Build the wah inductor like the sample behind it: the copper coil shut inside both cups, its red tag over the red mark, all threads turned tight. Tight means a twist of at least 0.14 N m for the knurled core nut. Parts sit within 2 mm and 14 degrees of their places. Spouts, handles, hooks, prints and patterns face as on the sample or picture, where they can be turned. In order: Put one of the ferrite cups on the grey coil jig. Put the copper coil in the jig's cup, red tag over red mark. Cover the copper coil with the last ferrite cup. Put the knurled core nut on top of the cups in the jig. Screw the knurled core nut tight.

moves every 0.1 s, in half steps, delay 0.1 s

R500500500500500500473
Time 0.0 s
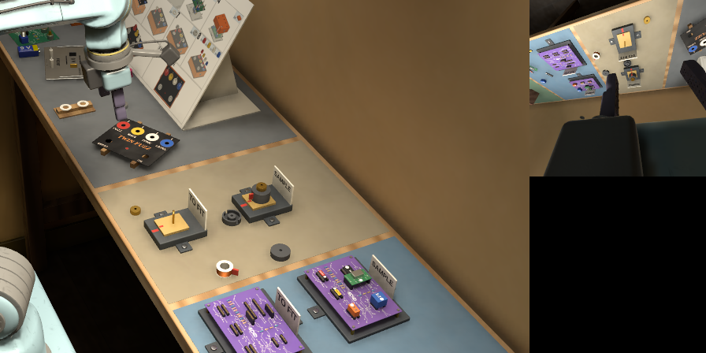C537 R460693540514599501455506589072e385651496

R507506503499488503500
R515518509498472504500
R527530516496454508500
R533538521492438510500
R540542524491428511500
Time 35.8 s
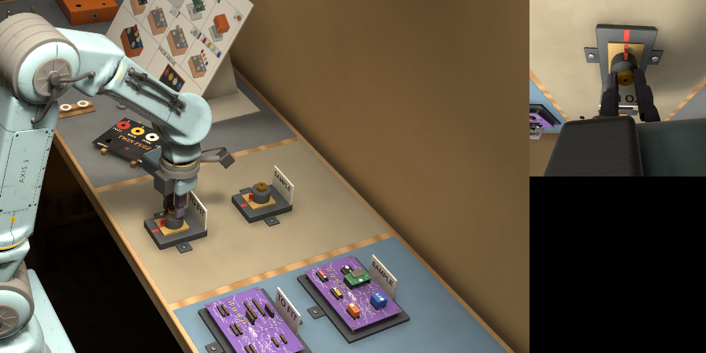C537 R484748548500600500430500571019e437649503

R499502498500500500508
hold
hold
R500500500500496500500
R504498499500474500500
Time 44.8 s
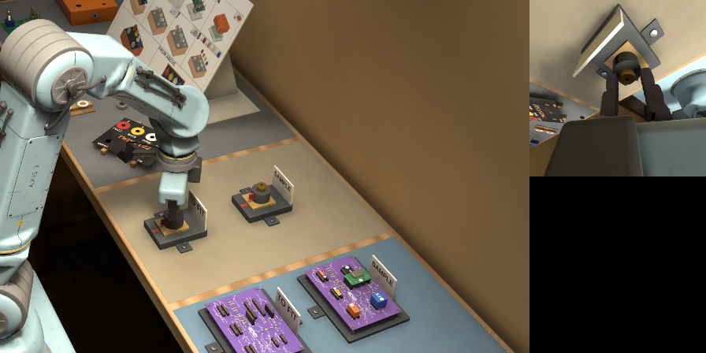C537 R482748553500600500507500400027e441649500

R491500494500398500500
R491500494500400500500
R493500493500402500500e503500486
R496500491501400502500
R498500489501400502500
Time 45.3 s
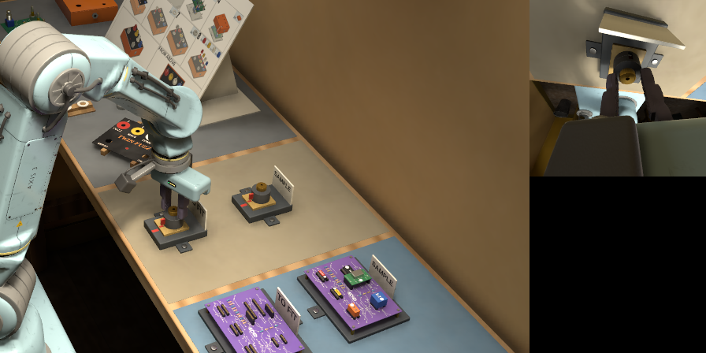C537 R479748552500600500585500448027e441649498

R498500489500400500500
R499500488500396500500
R502500489500394500500e512504478
R506500491501394502500e521506474
R508500490501392502500e529508471
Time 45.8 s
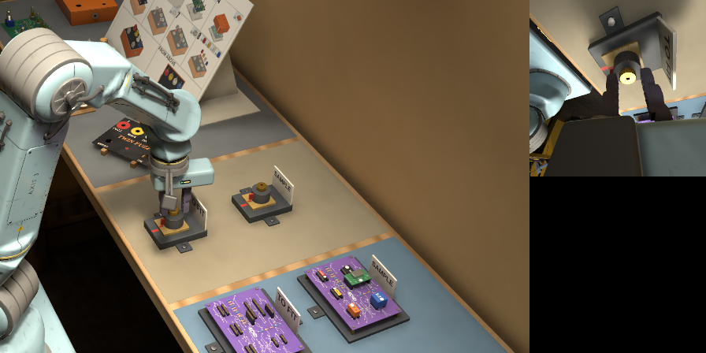C537 R479748549500600500591500541027e443649493

R508500494502390499500e536510467
R508500494502398499500
R507500500500426500500
R505500504500458500473
R502500503500480500500
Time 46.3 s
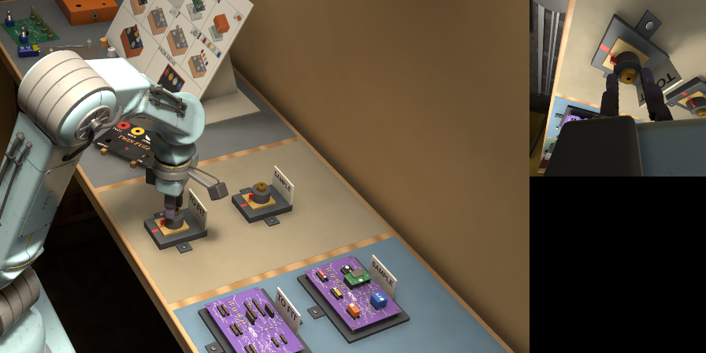C537 R481748547501600500523500597027e452652485

hold
R500500500
hold
hold
R499500498498508501500
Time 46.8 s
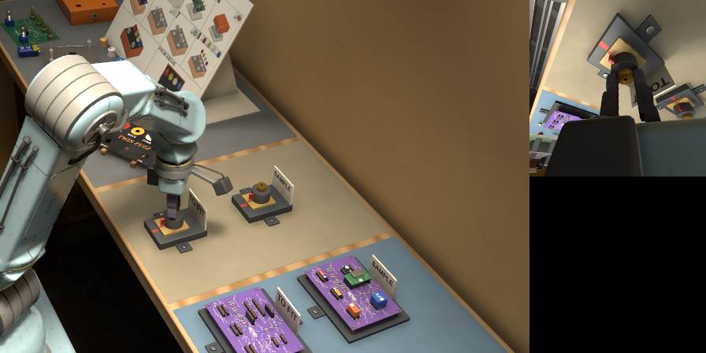C537 R482748548501600500514499599019e453653485

R497500499498530501500
R496500501500558500500
R494500502500584500500
R492500503498602501500
R493500504498608501500
